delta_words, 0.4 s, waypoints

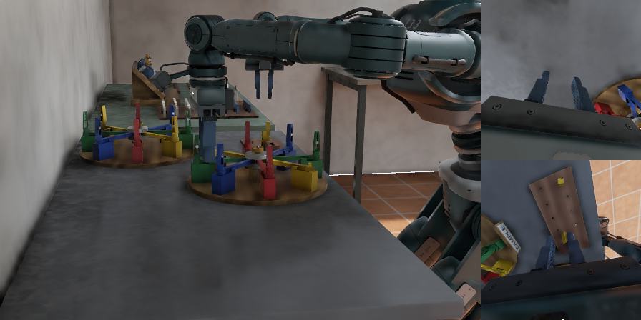R 71 259 1835, 0 100 0, 100 0 3, 23. L -58 256 1078, -1 100 0, -19 0 98, 40. Base. Camera 427, 0 24 97, 100 0 0

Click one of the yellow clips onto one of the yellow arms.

R right 10 down 40 away 80 cw 3 L right 1 tipaway 0 B500500500
